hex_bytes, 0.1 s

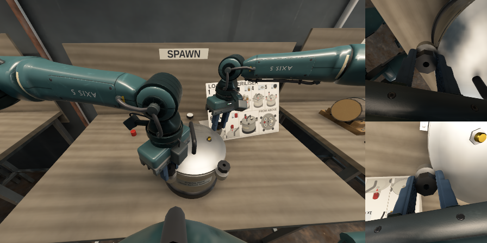R 137 294 359, 0 100 -2, -92 -1 -40, 29. L -34 293 177, 0 100 0, 60 0 80, 29. Base. Camera 475, 0 60 80, 100 0 0

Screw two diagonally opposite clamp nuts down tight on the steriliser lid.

8007FF8007F37FFA92C4A803803804800800AA1C4A800800800
